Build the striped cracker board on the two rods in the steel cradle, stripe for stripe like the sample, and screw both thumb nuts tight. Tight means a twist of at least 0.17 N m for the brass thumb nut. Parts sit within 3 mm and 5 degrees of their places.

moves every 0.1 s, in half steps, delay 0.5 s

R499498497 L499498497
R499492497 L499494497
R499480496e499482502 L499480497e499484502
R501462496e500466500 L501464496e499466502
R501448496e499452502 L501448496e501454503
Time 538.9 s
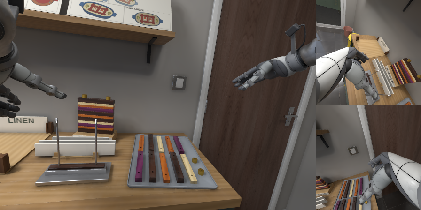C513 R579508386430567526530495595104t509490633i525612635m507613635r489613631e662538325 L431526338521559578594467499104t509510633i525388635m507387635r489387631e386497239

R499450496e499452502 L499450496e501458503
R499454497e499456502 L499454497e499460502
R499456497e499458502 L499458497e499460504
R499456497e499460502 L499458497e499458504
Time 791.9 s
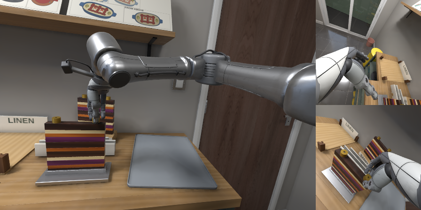C513 R454546370501600500437501578026t515529633i526572635m506571634r489567631e557498382 L410508289488559580586467537104t509510633i525388635m507387635r489387631e409478180

R500496500497398503500
R500496500497396503500
R500496500497390500500
R500498497497386500500t501504500i500498500m500497500r500497500e388524475
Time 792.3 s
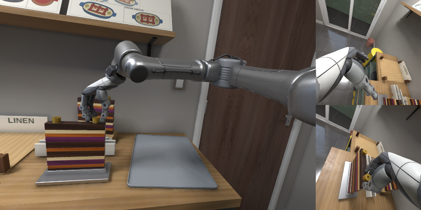C513 R454546370502600501402502518032t515526634i525574635m506575635r489575631e566499383 L410508289488559580586467538104t509510633i525388635m507387635r489387631e409478181

R498498496497386500500t501506500i500494500m500495500r500495500
R501496496499406499500t501506500i500496500m500495500r500495500
R503496494499448499500t501505500i500495500m500495500r500495500
R504496496500504497500t500502500i500499500m500498500r500495500
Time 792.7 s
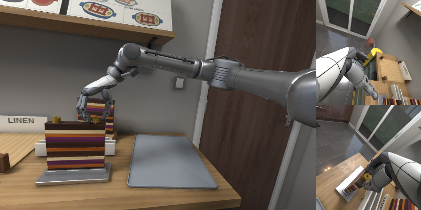C513 R454546371500600501420500439031t515527634i525574635m506574635r489575631e557503382 L410508289488559580586467538104t509510633i525388635m507387635r489387631e409478181

R506498500501560499500t501511497i499494499m500497499r500495500e556494521
R507498501501598499500t502523492i498488496m500495497
R508498500500612500500t503527490i498485495m500494497
R505498497499612501500t502521492e595474520
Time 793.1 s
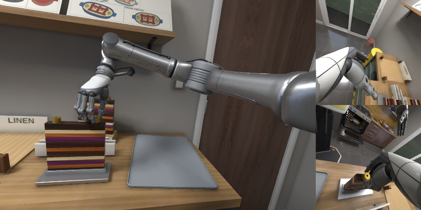C513 R454546371499600500479499402021t516532634i525570635m506570635r489570631e539505376 L410508289488559580586467538104t509510633i525388635m507387635r489387631e409478181

R501496496500608503500t501520492i498483494m500495499r500498500
R501498496500604503500t501518493i498485495m500496499
R500498494500604503500t501518494m500498500
R500498494500604503500t501517494i499488496
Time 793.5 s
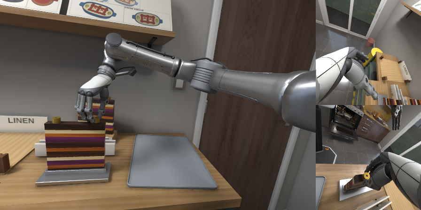C513 R454546371501600501438501422014t516537633i525569636m506565634r489565631e555503382 L410508289488559580587467537104t509510633i525388635m507387635r489387631e409478180

R498498493501606501500t501517495i499489497m500499500
R497498495501610501500t501516495i499490497
R494498495501614501500t500515495i498491497m500500499e424496486
R496498496503616500500t500511497i499494498m500501500e405488477
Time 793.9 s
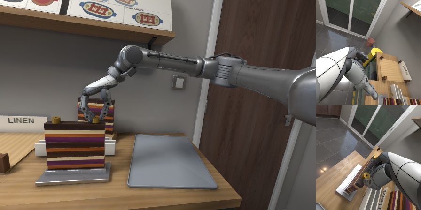C513 R455546371501600500401501487013t516536634i525568635m506563634r489563631e567496383 L411508289488559580586467537104t509510633i525388635m507387635r489387631e409478181

R494498495503614500500t500504499i500498499m500500501
R494500495504606498500t500499500i501500500m500500501
R496500496503568497500i500501500r500501500
R498498496503528497500m500500499r500502500
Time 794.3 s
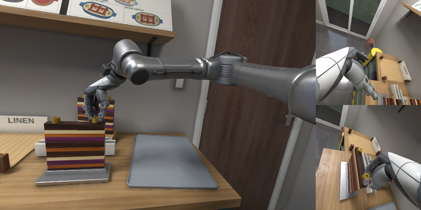C513 R455546370501600499414501551014t516535634i525567635m506564634r489562631e563496382 L411508290488559580587467538104t509510633i525388635m507387635r489387631e409478181

Rt500501499i500502500m500500499
Rt500499499i500503500m500502499r500504500
Rt499495499i500506500m500506499r500508500
R503498500500480500500t499494500m500508500r500510500
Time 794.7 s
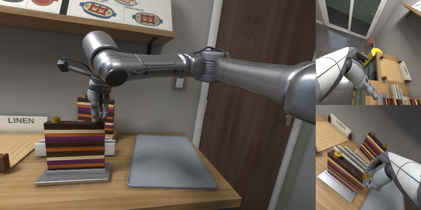C513 R454546370499600500483500599017t516533634i526568635m506565635r489562631e542495376 L410508289488559580586467538104t509510633i525388635m507387635r489387631e409478181

R503498500499438501500t499496500i499502500e552502520
R506498503499402501500t500499501m500502501
R509498502499388501500e595508529
R509498502499386501500e592508523
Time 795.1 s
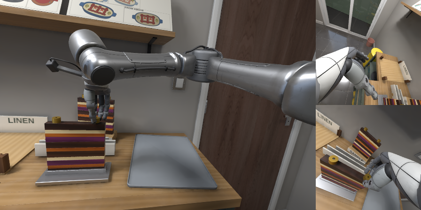C513 R454546370500600500488500599022t515532634i526571635m506568635r489566631e541495376 L410508289488559580586467538104t509510633i525388635m507387635r489387631e409478181

R504498501499386501500e575508516
R503498503497388503500
R503496503497392503500
R503496503497396503500
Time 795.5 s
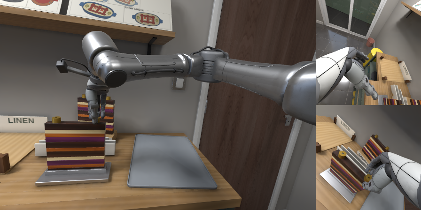C513 R453546369501600500443500582031t515527634i525574635m506575635r489575631e555495381 L410508289488559580586466537104t509510633i525388635m507387635r489387631e409478181

R500496503497398503500
R500496500497396503500
R501496499497392500500
R501498499497388500500t501503500m500499500r500498500
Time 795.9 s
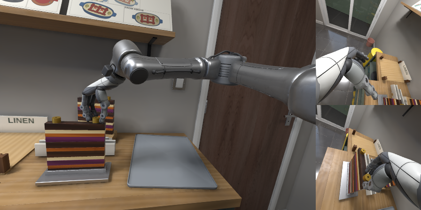C513 R454546370502600501403502525030t515527634i525574635m506574635r489575631e565496383 L410508289488559580586467537104t509510633i525388635m507387635r489387631e409478181

R500498497497386500500t501506500i500496500m500495500r500495500e383522468
R500498497499392499500t501506500i500493500
R501496496499430499500t501505500i500496500m500495500r500495500
R503498494500480497500t501504500i500501500m500495500r500495500
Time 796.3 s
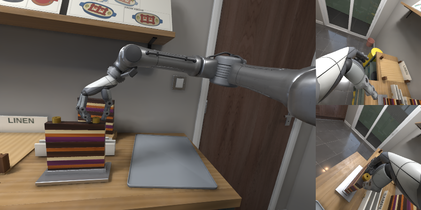C513 R454546371500600501416500445030t515527634i525574635m506574635r489575631e559500382 L410508289488559580586467538104t509510633i525388635m507387635r489387631e409478181

R506496500500540497500t500505498i500498499m500499499r500495500
R507496501501586499500t501516495i499491498m500497499e584490529
R507498501500610500500t502523491i499485496m500496498
R505498497499614501500t502524491i498485495m500495498
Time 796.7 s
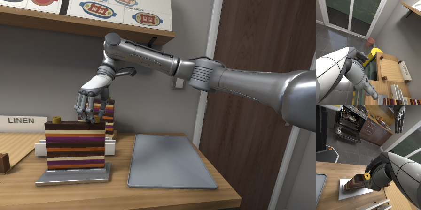C513 R454546371499600500477500403021t516533635i525570635m506570635r489570631e540504377 L410508290488559580586467538104t509510633i525388635m507387635r489387631e409478181

R504498496500610503500t502522491e583458512
R501498496500606503500t501521493i497484495r500498500
R500498494500604503500t501520493i498485496
R500498494500602503500t501519493i498486496m500499500r500499500
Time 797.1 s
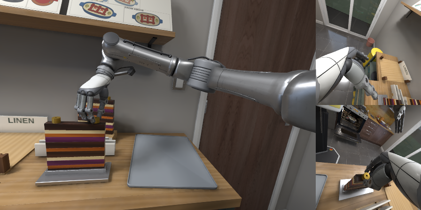C513 R454546371501600501453501412016t516536634i525570635m506567634r489565631e548503379 L410508289488559580586467537104t509510633i525388635m507387635r489387631e409478181

R498500493500604503500t501519493i498488496
R497500495501610501500t501516494i498490496m500500501
R495500493501614501500t501515495i499491497m500501500
R494500495503614500500t501513496
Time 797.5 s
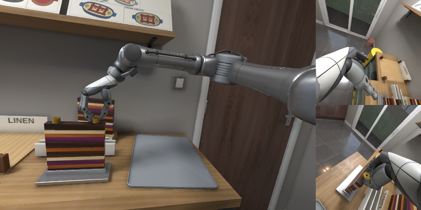C513 R455546371501600500402501480013t516537634i525569635m506564633r489564631e567493382 L411508289488559580587467537104t509510633i525388635m507387635r489387631e409479181

R494500495503614500500t500507498i500496499e398492473
R496500496501614499500t500501500i499500500m500499500e392488465
R496500496503586497500t500500499i500501500m500499500r500501500
R497500497503542497500t500500499i500501500m500501500
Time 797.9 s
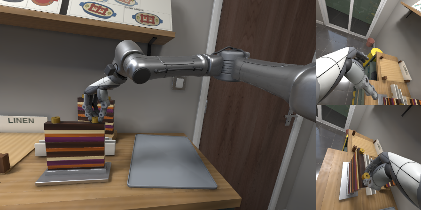C513 R455546370501600499410501544014t516536634i525568635m506564634r489563631e564492382 L411508290488559580587467538104t509510633i525388635m507387635r489387631e409479181

R500500497503484500500t500501500i500502500r500502500
R503498500500430500500t500501500i500502500m500501499r500502500
R507496501500398500500t499496500i500505500m500504499r500506500
R507498501500388500500t499494500i500505500m500506500r500510500e595512529
